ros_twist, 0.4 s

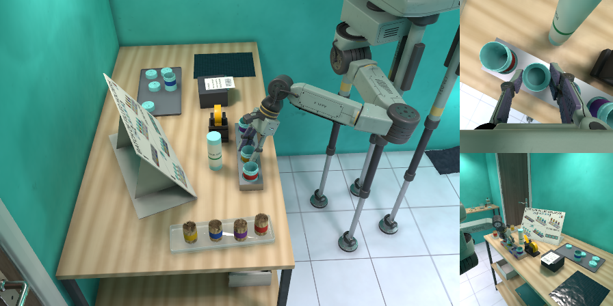R 673 145 64, 44 7 -89, 14 -99 -1, 48. Base. Camera 1074 1052 1031, -25 -67 -70, -93 36 -2

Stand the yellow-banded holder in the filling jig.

twist: {linear: {x: 0.000, y: 0.000, z: -0.002}, angular: {x: -0.02, y: 0.01, z: 0.00}}
gripper: {position: 0.058}
cmd_vel: {linear: {x: 0.000, y: 0.000}, angular: {z: 0.000}}
